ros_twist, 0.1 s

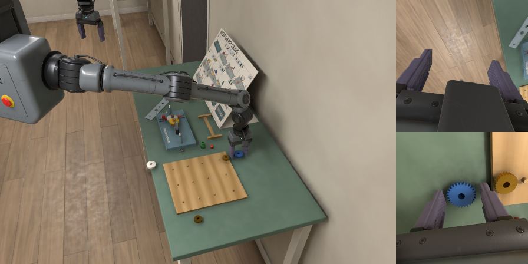R 326 -769 24, 0 0 -100, -56 83 0, 57. L 530 20 372, 0 0 -100, 0 -100 0, 94. Base. Camera -751 -927 1067, 72 23 -65, 31 -95 0

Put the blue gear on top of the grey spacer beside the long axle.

right_twist: {linear: {x: 0.000, y: 0.000, z: 0.000}, angular: {x: 0.00, y: 0.00, z: 0.00}}
right_gripper: {position: 0.017}
left_twist: {linear: {x: 0.000, y: 0.000, z: 0.000}, angular: {x: 0.00, y: 0.00, z: 0.00}}
left_gripper: {position: 0.094}
cmd_vel: {linear: {x: 0.000, y: 0.000}, angular: {z: 0.00}}
